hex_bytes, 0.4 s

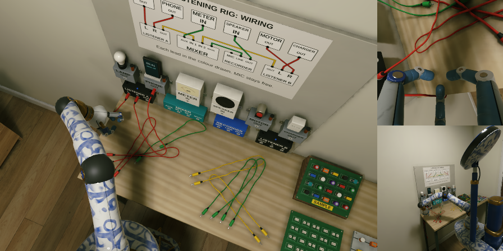R -287 1224 510, 54 83 11, -82 55 -15, 26, tips 0 -21 133, 19 11 132, -18 11 132. Base. Camera 1282, 1 93 38, 100 -1 0

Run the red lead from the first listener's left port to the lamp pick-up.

7C277B7A493C6CF74ED0B800800800800800800800800800800800800
